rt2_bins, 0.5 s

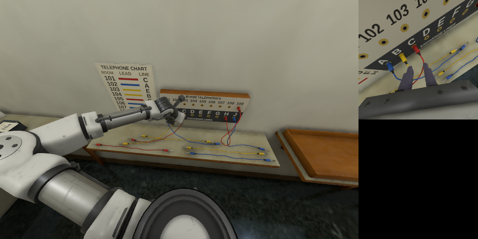R 715 61 209, 55 -20 -81, -37 -93 -2, 26. Base. Camera 250 8 683, 70 7 -71, 10 -99 0

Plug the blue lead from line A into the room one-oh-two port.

0 117 65 103 131 133 54 194 128 128 128
